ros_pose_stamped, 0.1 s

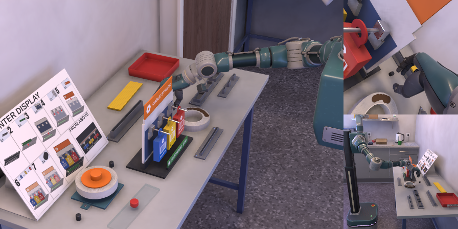R 664 -231 859, 21 -6 -97, 87 46 16, 30, tips 15 24 124, 24 69 125, 6 69 125, -10 40 66, -21 39 60. Base. Camera -11 1247 1893, 34 -76 -55, -91 -41 0
pose: {position: {x: 0.6637, y: -0.2309, z: 0.8593}, orientation: {x: 0.520, y: 0.846, z: 0.030, w: 0.108}}
gripper: {position: 0.0301}
thumb: {thumb_x: 0.0149, thumb_y: 0.0239, thumb_z: 0.1242}
index: {index_x: 0.0237, index_y: 0.0690, index_z: 0.1253}
middle: {middle_x: 0.0063, middle_y: 0.0690, middle_z: 0.1248}
ring: {ring_x: -0.0096, ring_y: 0.0404, ring_z: 0.0658}
little: {little_x: -0.0214, little_y: 0.0389, little_z: 0.0595}
base: {forward: 0.0000, left: 0.0000, turn_left: 0.000}

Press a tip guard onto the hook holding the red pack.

pose: {position: {x: 0.6856, y: -0.2247, z: 0.8550}, orientation: {x: 0.451, y: 0.885, z: 0.004, w: 0.115}}
gripper: {position: 0.0300}
thumb: {thumb_x: 0.0149, thumb_y: 0.0240, thumb_z: 0.1239}
middle: {middle_x: 0.0063, middle_y: 0.0689, middle_z: 0.1249}
little: {little_x: -0.0215, little_y: 0.0389, little_z: 0.0595}
base: {forward: 0.0001, left: -0.0002, turn_left: 0.000}
